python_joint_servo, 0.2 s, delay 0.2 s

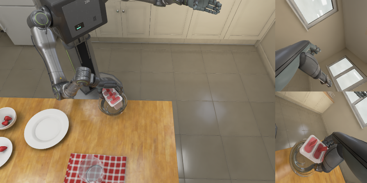R joints 39 21 110 59 -111 -45, 623 -200 186, 23 -7 -97, 12 99 -4, 69, tips 18 11 148, 25 98 149, 5 98 149, -15 104 144, -33 98 130. L joints 27 63 111 22 -33 136, 734 456 523, 73 -67 17, -67 -74 -7, 114, tips 18 13 147, 25 -124 148, 5 -124 149, -15 -125 145, -33 -123 122. Torso joints 826. Camera 1194 -516 1138, -41 39 -82, 69 73 0
right.servo_j([0.674, 0.365, 1.926, 1.024, -1.942, -0.789])
right.gripper.move(0.069)
right.move_thumb(0.018, 0.011, 0.148)
right.move_index(0.025, 0.098, 0.149)
right.move_middle(0.005, 0.098, 0.149)
right.move_ring(-0.015, 0.104, 0.144)
right.move_little(-0.033, 0.098, 0.130)
left.servo_j([0.463, 1.095, 1.940, 0.390, -0.570, 2.372])
left.gripper.move(0.114)
left.move_thumb(0.018, 0.013, 0.147)
left.move_index(0.025, -0.124, 0.148)
left.move_middle(0.005, -0.124, 0.149)
left.move_ring(-0.015, -0.125, 0.145)
left.move_little(-0.033, -0.123, 0.122)
torso.move(0.826)

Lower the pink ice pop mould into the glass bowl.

right.servo_j([0.621, 0.271, 1.899, 0.829, -1.979, -0.851])
right.gripper.move(0.055)
right.move_thumb(0.016, 0.023, 0.148)
right.move_index(0.025, 0.092, 0.149)
right.move_middle(0.005, 0.097, 0.149)
right.move_ring(-0.015, 0.102, 0.144)
left.servo_j([0.463, 1.095, 1.940, 0.389, -0.569, 2.374])
